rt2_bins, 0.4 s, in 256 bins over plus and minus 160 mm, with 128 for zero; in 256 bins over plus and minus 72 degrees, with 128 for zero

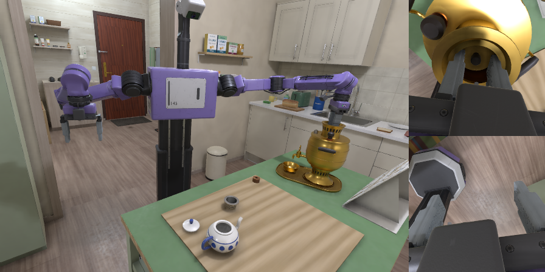R 320 -430 284, 0 0 -100, 0 -100 0, 94. L 421 672 313, 0 0 -100, 89 -45 0, 32. Base. Camera 1149 -284 578, -88 34 -34, 34 94 6

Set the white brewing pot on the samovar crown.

0 128 128 128 128 128 128 0 128 128 129 128 128 128 204 128 128 128
